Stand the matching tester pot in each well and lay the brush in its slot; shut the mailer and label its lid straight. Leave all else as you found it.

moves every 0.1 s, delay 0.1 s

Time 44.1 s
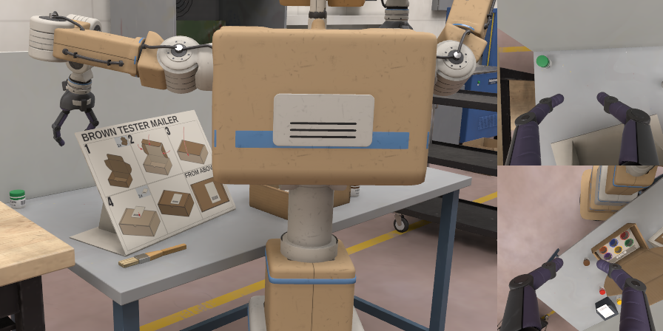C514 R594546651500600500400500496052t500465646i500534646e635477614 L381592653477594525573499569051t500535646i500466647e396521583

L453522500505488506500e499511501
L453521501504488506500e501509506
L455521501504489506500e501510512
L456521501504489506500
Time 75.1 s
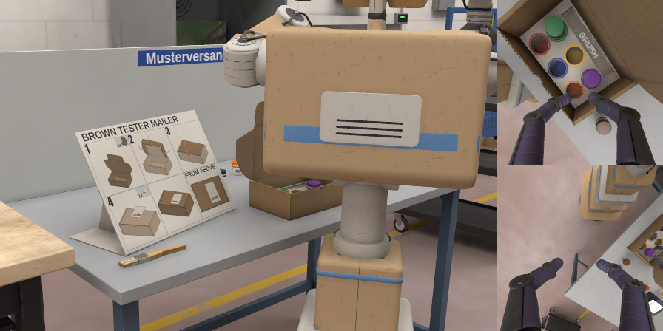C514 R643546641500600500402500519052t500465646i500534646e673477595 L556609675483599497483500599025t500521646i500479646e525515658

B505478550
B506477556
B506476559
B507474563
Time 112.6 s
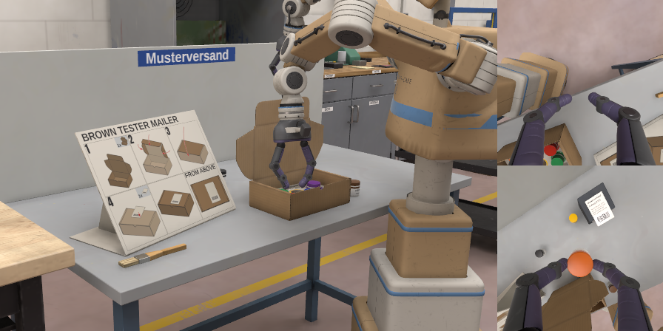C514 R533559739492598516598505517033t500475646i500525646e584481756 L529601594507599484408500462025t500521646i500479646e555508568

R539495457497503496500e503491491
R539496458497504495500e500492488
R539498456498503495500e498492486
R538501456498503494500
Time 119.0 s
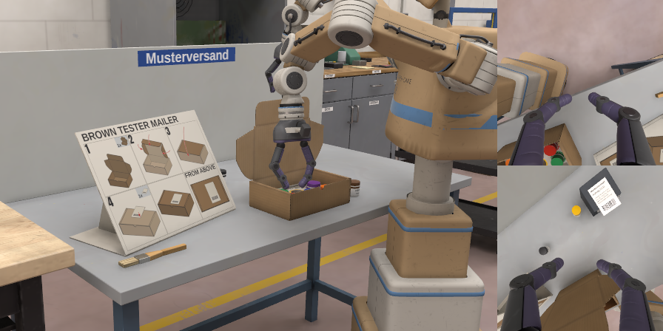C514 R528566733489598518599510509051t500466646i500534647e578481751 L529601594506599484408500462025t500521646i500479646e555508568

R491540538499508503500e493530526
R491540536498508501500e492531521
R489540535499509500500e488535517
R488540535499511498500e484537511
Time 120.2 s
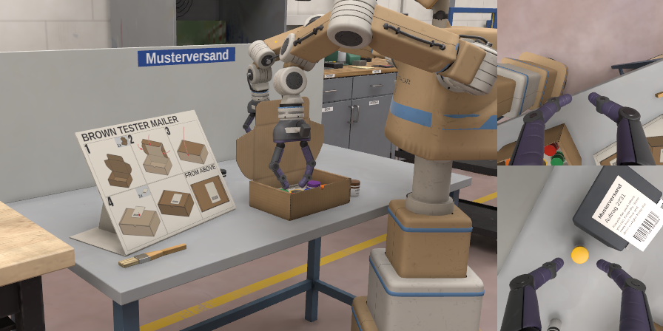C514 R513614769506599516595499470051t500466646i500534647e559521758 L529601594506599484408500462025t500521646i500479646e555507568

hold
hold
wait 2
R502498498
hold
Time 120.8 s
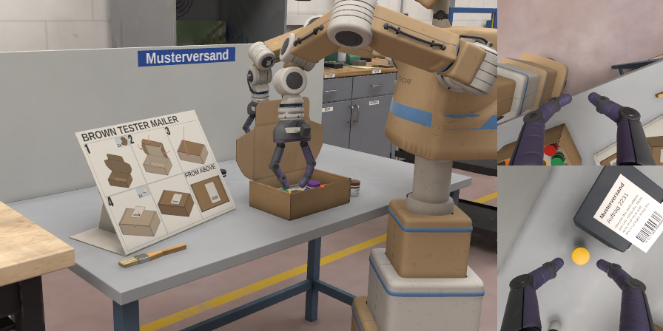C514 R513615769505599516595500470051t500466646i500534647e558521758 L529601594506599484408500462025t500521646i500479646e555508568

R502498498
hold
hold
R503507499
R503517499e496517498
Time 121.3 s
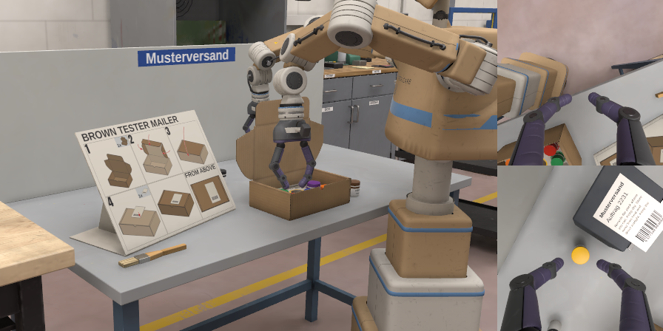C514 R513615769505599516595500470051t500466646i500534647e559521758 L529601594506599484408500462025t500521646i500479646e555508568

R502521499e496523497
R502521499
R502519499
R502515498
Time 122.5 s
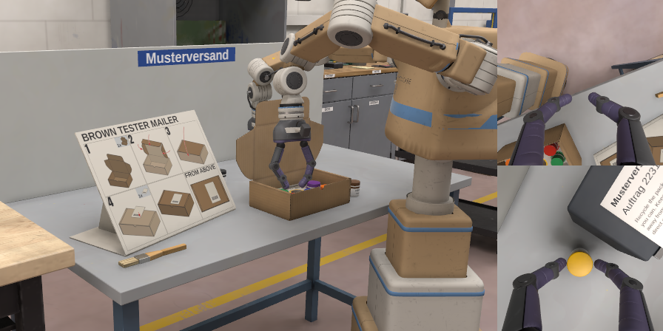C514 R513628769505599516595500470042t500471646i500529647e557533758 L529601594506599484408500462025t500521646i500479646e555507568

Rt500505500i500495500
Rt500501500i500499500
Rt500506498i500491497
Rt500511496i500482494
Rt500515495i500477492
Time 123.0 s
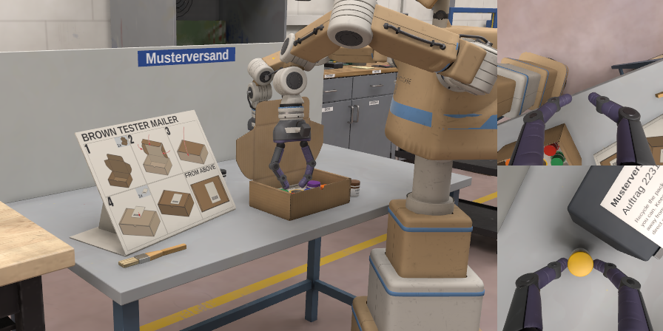C514 R513628769505599516595500470035t500474646i500526646e557533758 L529601594506599484408500462025t500521646i500479646e555507568

hold
Rt500515495i500477492
hold
hold
R502484499
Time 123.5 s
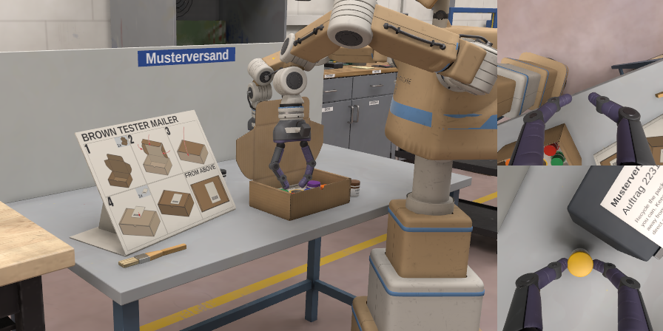C514 R513628769505599516595500470033t500475645i500525646e557533758 L529601594506599484408500462025t500521646i500479646e555507568

R502470499
R502458499
R503449497500501500500
R508448493499502501500e508468504
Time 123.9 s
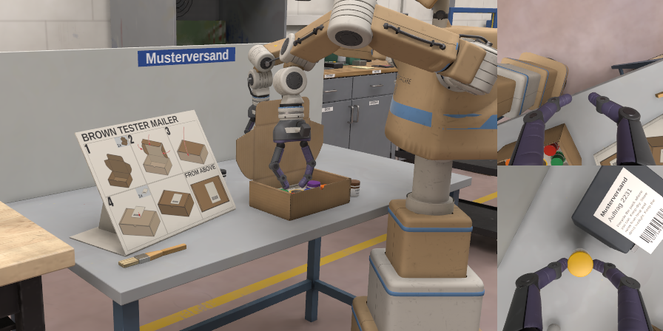C514 R513615769505599516595500470033t500475645i500525646e559526760 L529601594507599484408500462025t500521646i500479646e555507568

R515450489498503501500e514464507
R525457482496505502500e522469514
R532463475495507503500e529471518
R535468473495507503500e527473513
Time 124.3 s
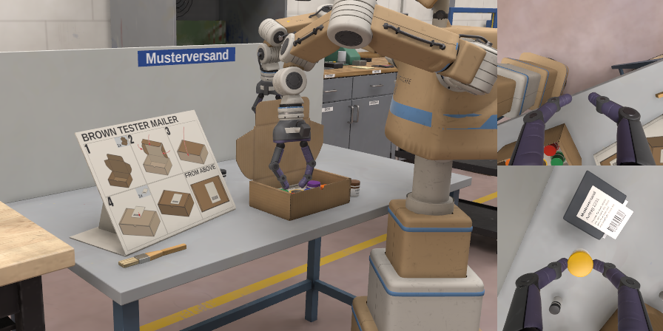C514 R521595763502599512593503464033t500475645i500525646e567512766 L529601594507599484408500462025t500521646i500479646e555507568

R535467471496505502500e525474508
R533466471497503500500e519476501
R532464471499502498500e516472494
R530463472500501496500e512468487
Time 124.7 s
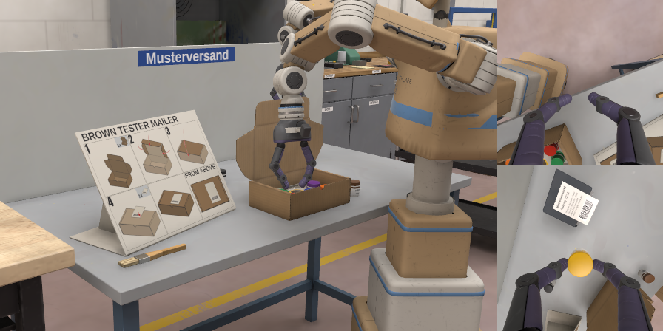C514 R535581751499600508591504458033t500475645i500525646e580501771 L529601594507599484408500462025t500521646i500479646e555508568

R529461471500499496500e511466482
R526462471501498495500e509469480
R525461469501497494500e508467473
R522466464500496493500e503470470
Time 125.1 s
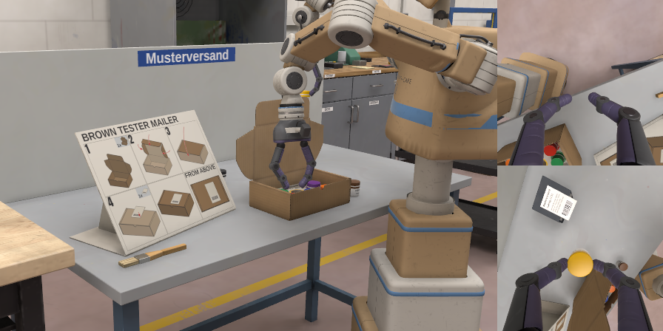C514 R547565739503599510592501460033t500475645i500525646e586487766 L529601594507598484408500462025t500521646i500479646e555508568

R520471457500495493500e497476468
R517481451499494493500e490484469
R514490448498494494500e486490471
R513496448497494496500e485494475
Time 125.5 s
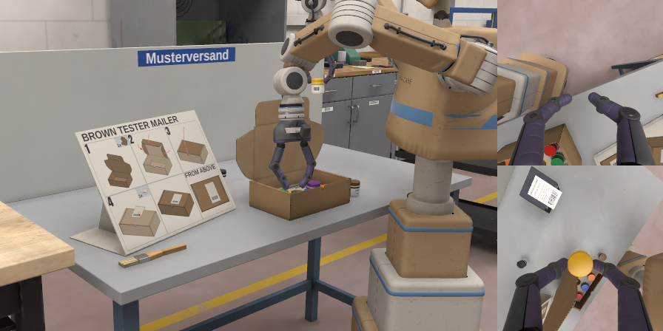C514 R555555721511599511594493467033t500475645i500525646e587476753 L529601594507599484408500462025t500521646i500479646e555508568

R513499447496494498500e485497477
R514504447496494500500
R513510447496494501500
R508519451497494503500
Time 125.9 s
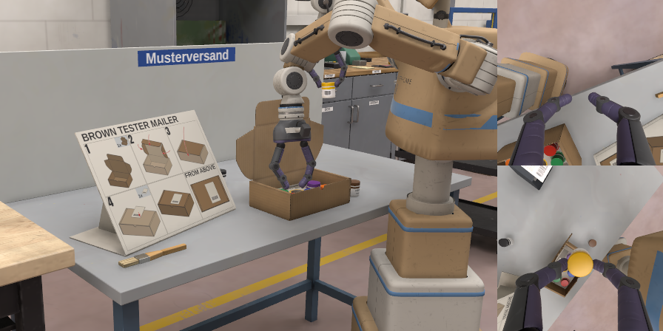C514 R560556699511599509597491476033t500475645i500525646e582474743 L529601594506599484408500462025t500521646i500479646e555508568

R502528456499495504500
R495537464500496503500
R488542471500496503500
R482544477501496503500
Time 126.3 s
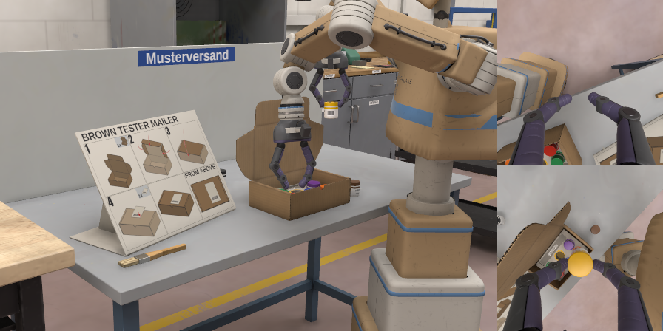C514 R559570682506599510599496483033t500475645i500525646e571478728 L529601594506599484408500462025t500521646i500479646e555508568

R478544480501497503500
R475543483502498502500
R473541485502499502500
R472540486502500501500
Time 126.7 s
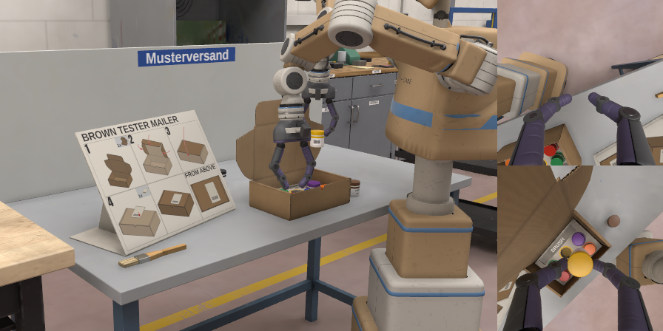C514 R549589674503599514599499487033t500475645i500525646e560489712 L529601594506599484408500462025t500521646i500479646e555508568

R472539488502500501500
R481536492501500501500
R491533496
R497530498500500501500
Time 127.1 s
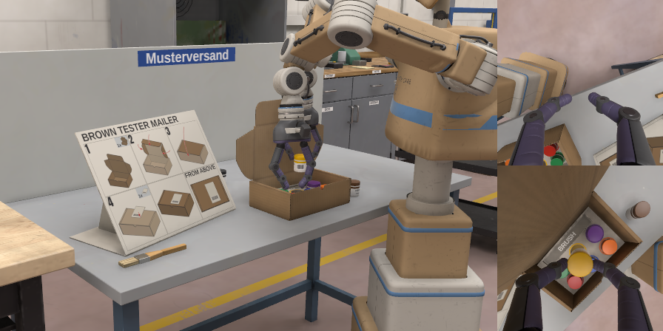C514 R539605670503598517599499487033t500475645i500525646e554502700 L529602594506599484408500462025t500521646i500479646e555508568

R500526500e492525496
R501514500
hold
hold
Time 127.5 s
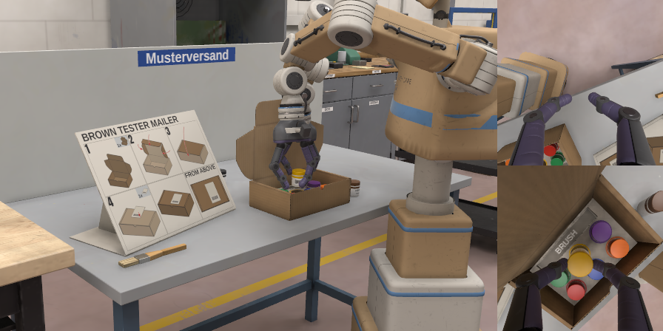C514 R538614669503598517599499487033t500475645i500525646e551511698 L529601594506599484408500462025t500521646i500479646e555507568

hold
R502499501
R501500501
R501507501e497511500
R501514502e494520503
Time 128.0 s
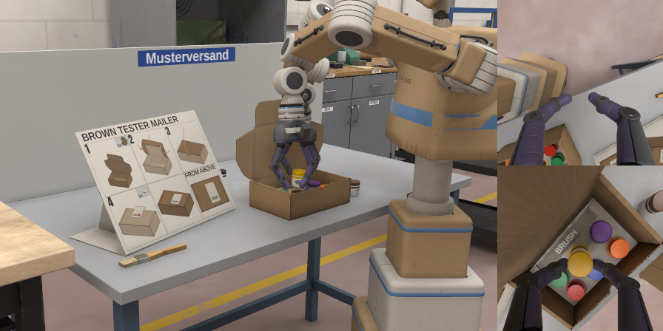C514 R538615669503598517599500487033t500475645i500525646e551512698 L529601594506599484408500462025t500521646i500479646e555507568

R501517502e495520501
R501517501
R502517500
R502514501t500512497i500483495e497519501
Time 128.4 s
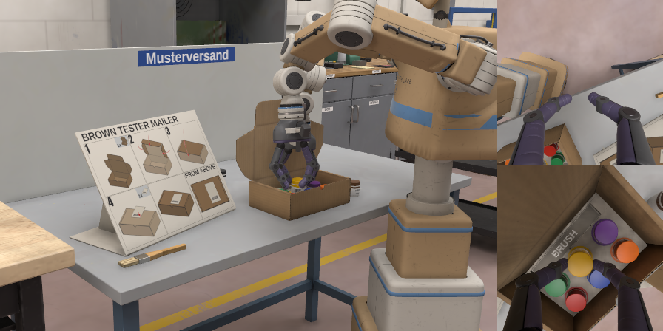C514 R538622670503598517599499487033t500475645i500525646e549519698 L529602594506599484408500462025t500521646i500479646e555508568

R501508501t500504499i500494499
Rt500499500i500501500
Rt500497500i500503500
Rt500497500
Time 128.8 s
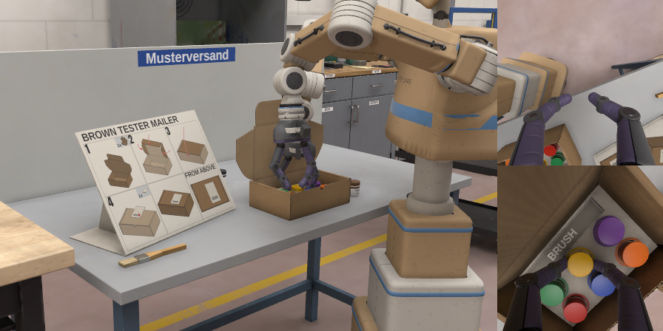C514 R538626670503598517599500487037t500473646i500527646e548524699 L529601594506599484408500462025t500521646i500479646e555507568

hold
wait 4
R501497501i500501500
R501490501t500499500
R502481501t500495500i500505500
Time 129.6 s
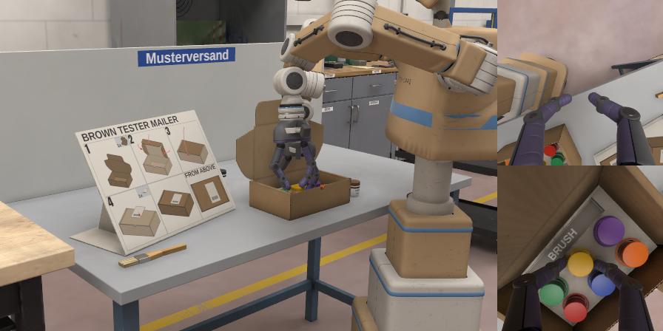C514 R538626670503598517599500487041t500471646i500529646e548524699 L529601594506599484408500462025t500521646i500479646e555508568

R502471500i500505500
R501466500t500506500i500494500
R501469501t500502500i500497500
R501478501t500506499i500490498
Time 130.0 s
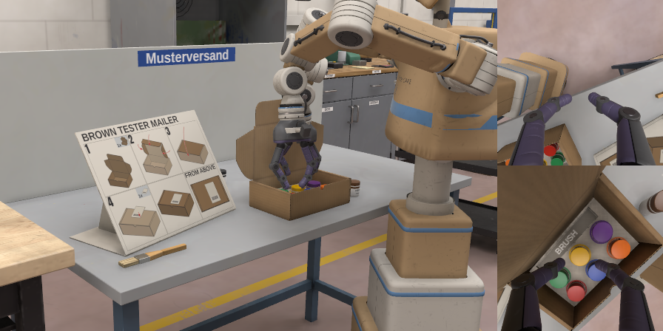C514 R538613670502599517599500487041t500471646i500529646e549516701 L529601594506599484408500462025t500521646i500479646e555508568

R501488501t500504500i500496500
Ri500496501
Rt500503501i500497501
Rt500504501i500496501
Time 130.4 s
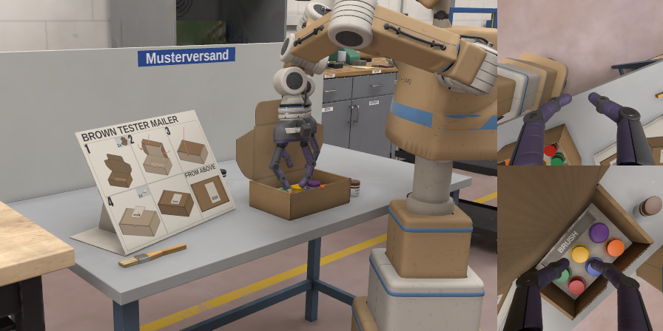C514 R538609670502598517599500487031t500475646i500524646e550512702 L529601594507599484408500462025t500521646i500479646e555508568

Rt500502500i500497499
Rt500508497i500488496
Rt500501500i500499500
R501500502
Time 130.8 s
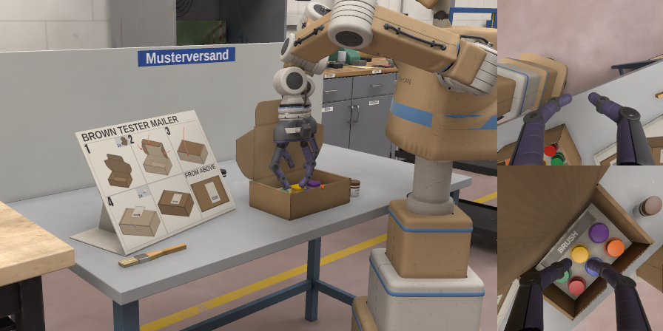C514 R538609670503598517599500487018t500481645i500516645e550512702 L529601594506599484408500462025t500521646i500479646e555508568

hold
hold
hold
R502496500 L501497501
R502491500e498498502 L501492501e498499500
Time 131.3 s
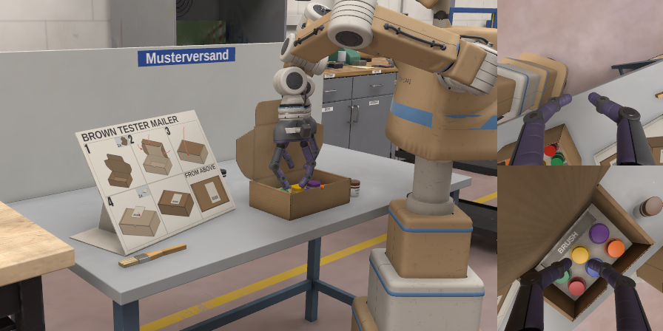C514 R538610670503598517599500487024t500479646i500520647e550512702 L529601594506599484408500462025t500521646i500479646e555508568

R501485501e497495503 L502484500e497496497
R501479501e497490503 L501478500e498491497
R501474501e498486503 L501474500e499487499
R501473501e499485503 L502473501e499485499
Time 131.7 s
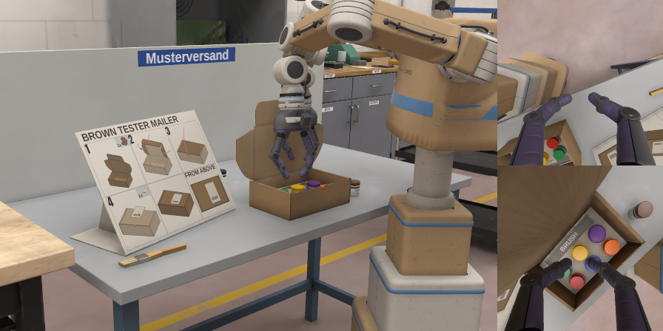C514 R538602670503598517599500487024t500479646i500520647e549509704 L529594594506599484408500462025t500521646i500479646e555505567

R502476500e499485501 L502476501e499486500
R501479500e499486500 L501479500e498487501
R501479501e499485500 L501479500e499486501
R502479501e499485501 L502479501e499484502
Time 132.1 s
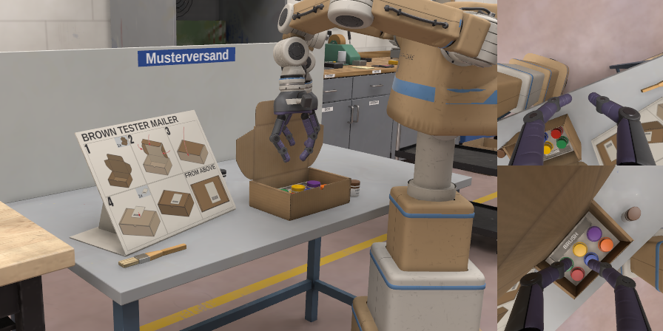C514 R538592670503598517599500487024t500479646i500520647e549502705 L529584594506599484408500462025t500521646i500479646e555498566

R502479501e499486500 L502479501e499483502
R501478501e499485500 L502478501e500481502
R501479501e499487500 L502479500e500481502
R502483500e499489500 L502482500e499483502
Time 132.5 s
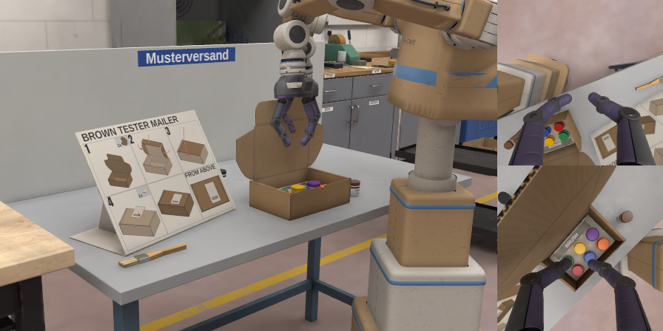C514 R538583670503598517599500487024t500479646i500520647e548495705 L529575594506599484408500462025t500521646i500479646e555490565

R502489501e499490499 L501488501e498488503
L501495501
R501498500
hold
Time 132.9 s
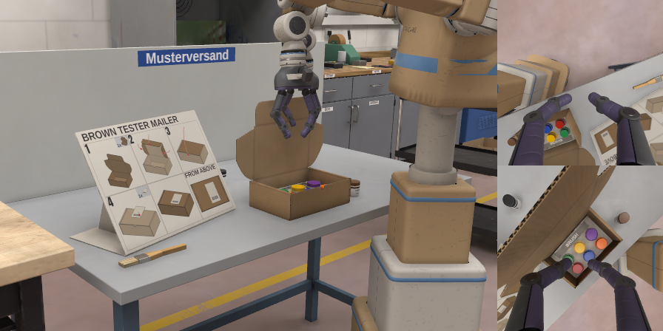C514 R538579670503598517599500487024t500479646i500520647e548491705 L529571594507599484408500462025t500521646i500479646e554484566

hold
hold
B500500499
B500503493
B499509483
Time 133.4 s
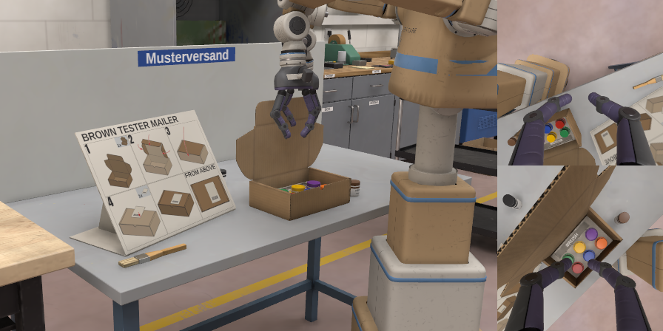C514 R538579670503598517599500486024t500479646i500520647e548491705 L529571594506599484407500462025t500521646i500479646e554484566

B498514472
R502498499 B498519462
B499524453
B498528445
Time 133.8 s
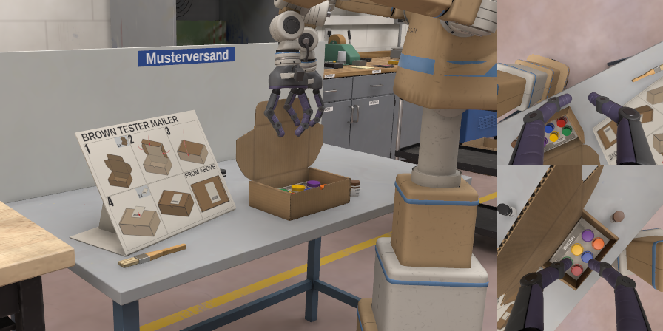C514 R541579672504598517597500477024t500479646i500520647e554491706 L525571597505599484404500471025t500521646i500479646e548484566

B498531437
B498535431
B498537426
B498539422
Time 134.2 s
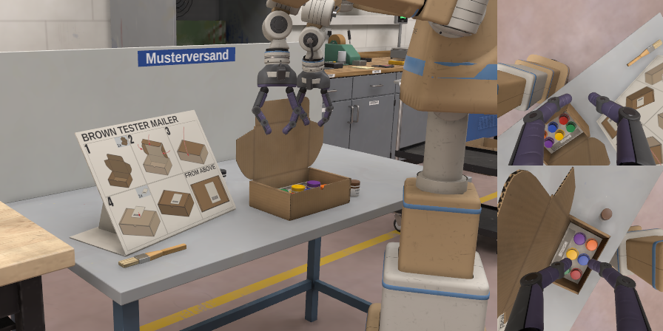C514 R548579674507598516591500458024t500479646i500520647e566491705 L518571604502599483400500491025t500521646i500479646e535484569

B498539422
B498539422
B498539423
B498537427
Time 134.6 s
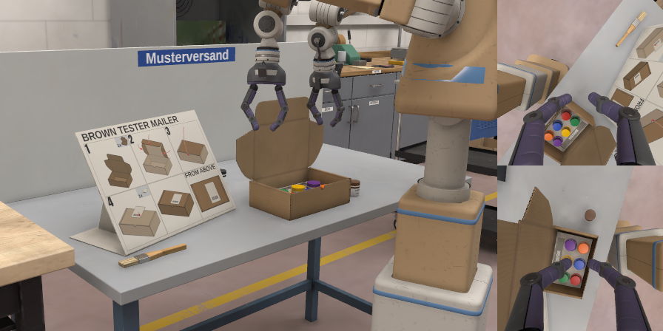C514 R558579675511598513578500438024t500479646i500520647e582491700 L511571614497599483401500515025t500521646i500479646e520484576

B499534432
B499531437
B498527445
B498524452
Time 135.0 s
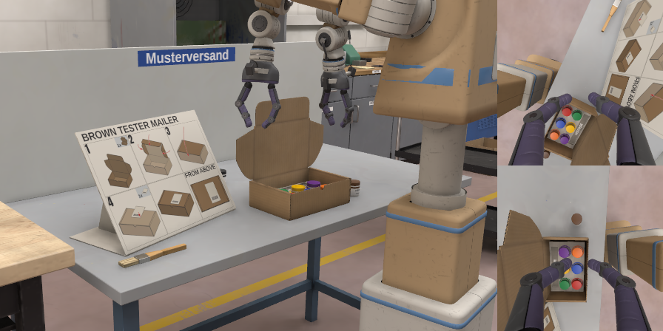C514 R565579674514598511564500423024t500479646i500520647e595491694 L507571624494599484406500534025t500521646i500479646e508484585

B498519462
B499515472
B499509484
hold
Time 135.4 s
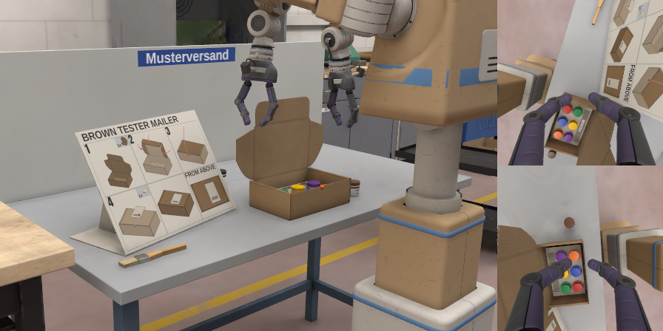C514 R569579672515598510556500417024t500479646i500520647e601491688 L506571629492599485410500544025t500521646i500479646e502484591

hold
hold
hold
hold
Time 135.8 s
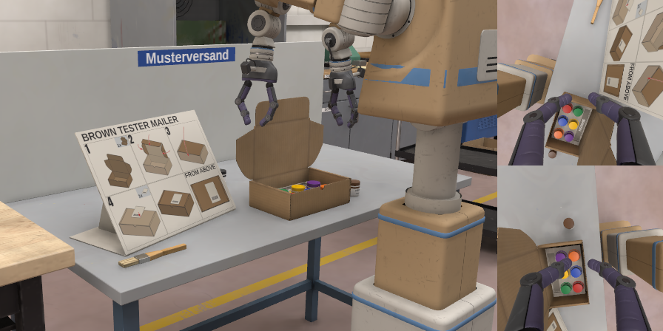C514 R569579672515598509555500417024t500479646i500520647e602491688 L506571629492599485410500545025t500521646i500479646e501484591

R509499506e506496506 L494506491e497499496
R518499514e514490513 L486513482e492496489
R526498522e521483517 L479519474e487497482
R530498526e524478517 L474524469e483504477
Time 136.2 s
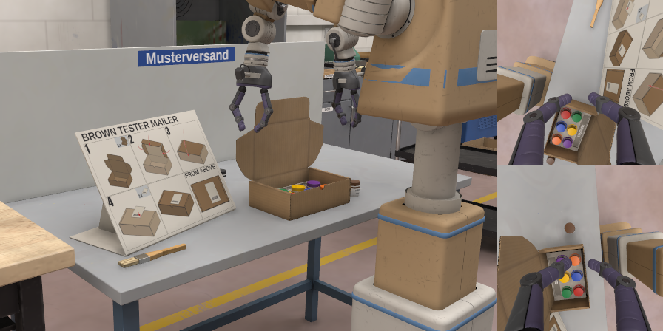C514 R573579677515598510555500417024t500479646i500520647e605489691 L501575624492599485410500545025t500521646i500479646e499483588

R527499523e521481513 L471527466e481512475
R520499516e515486508 L471527465
R511498508 L471527465502502499500
L471526467505505498500
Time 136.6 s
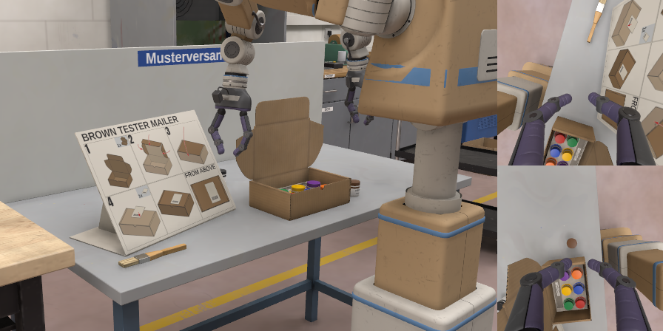C514 R583579686514598509555500417024t500479646i500520647e614481697 L489588609493599485411500545025t500521646i500479646e492487577

L471526467507508497500e481526452
L470527465508509496500e484530447
L470527464509510495500e491525450
L471526465509510494500e496521457
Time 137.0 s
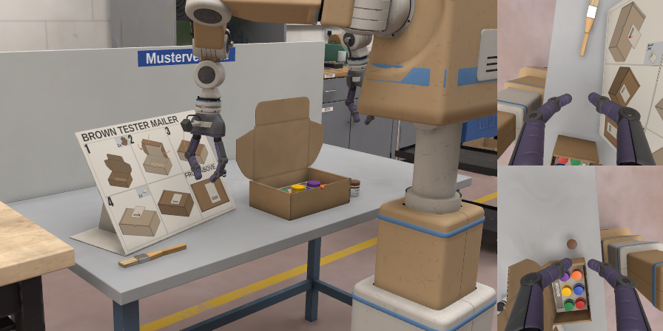C514 R583579686515598509555500417024t500479646i500520647e615480697 L476600595498600495417501555025t500521646i500479646e484497557

L471525467509510494500e500521465
L471526467508510495500e501523476
L473525469507510495500e503520488
L476524472507509495500e502521499
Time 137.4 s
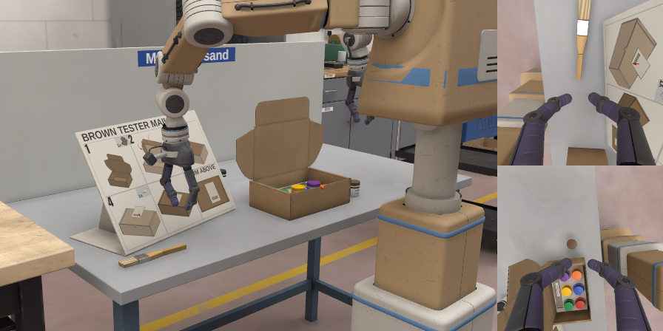C514 R583579686515598509555500417024t500479646i500520647e615480697 L463613580508599507426501567025t500521646i500479646e484506541

R502499500 L485520482505506497500e502521505
L493517491
L499509497
L502502500500500500500
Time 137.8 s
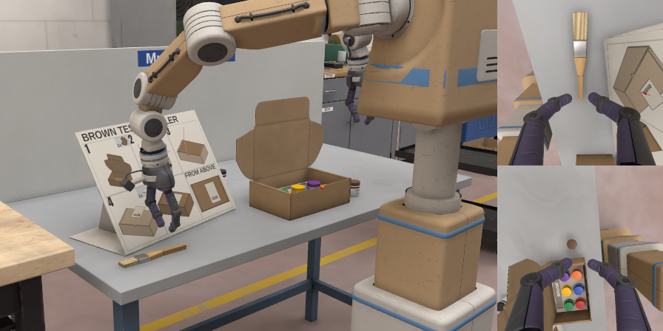C514 R583579686515598509555500417024t500479646i500520647e615480697 L457622573513598512431500572025t500521646i500479646e485514542

hold
L502498500
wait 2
L502497501
L503497502
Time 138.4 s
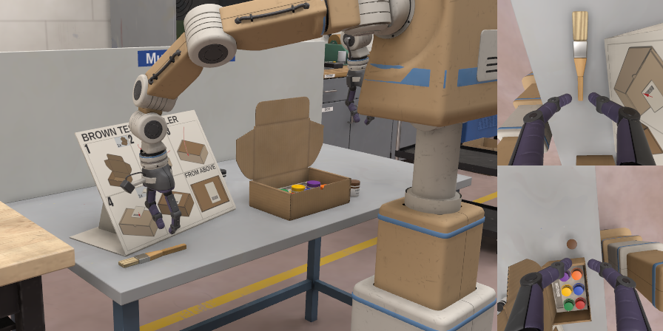C514 R583579686515598509555500417024t500479646i500520647e615480697 L457622573513598512431500572025t500521646i500479646e485515542

hold
hold
L502499499
L502508499500501500500
L501519500500502500500
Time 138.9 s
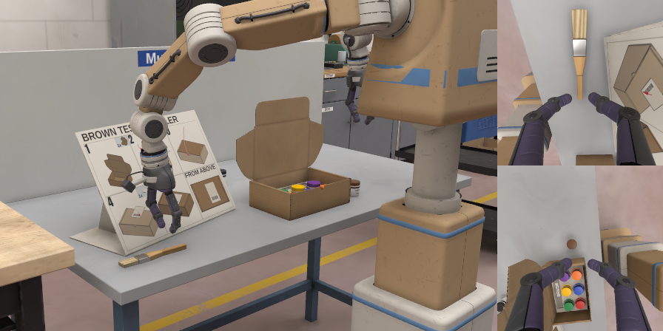C514 R583579686515598509555500417024t500479646i500520647e615480697 L457622574513598512431500572025t500521646i500479646e485515542

L501522500500503501500
L501521500
L501518500
L502514500
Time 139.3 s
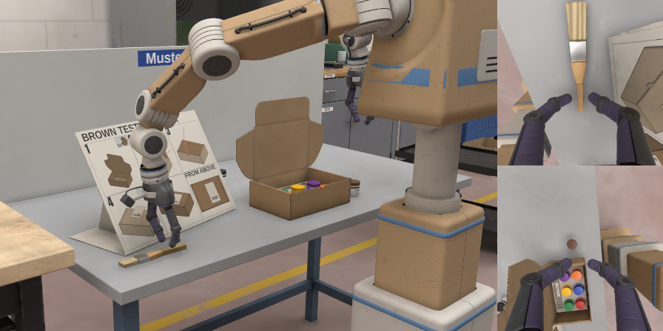C514 R583579686515598509555500417024t500479646i500520647e615480697 L457632574513598511433500574025t500521646i500479646e487523548

L502508499
L502501500
L502500499500500500500t500496500i500504500
hold
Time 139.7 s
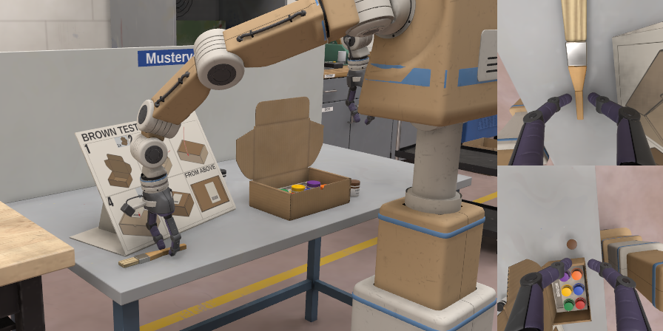C514 R584579686515598509555500417024t500479646i500520647e615480697 L457635574513598512433500574024t500520646i500479646e488527550

Lt500496500
Lt500496500i500504500
Lt500496500i500504500
Lt500495500
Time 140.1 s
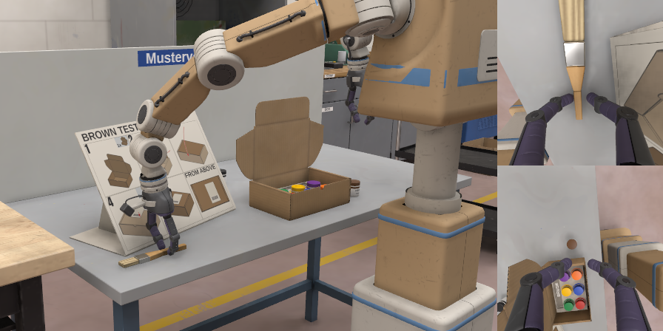C514 R583579686515598509555500417024t500479646i500520647e615480697 L456635574513598512433499574018t500518646i500483646e488527551

Lt500495500i500504500
Lt500495500i500504501
Lt500495500
Lt500494500i500505500
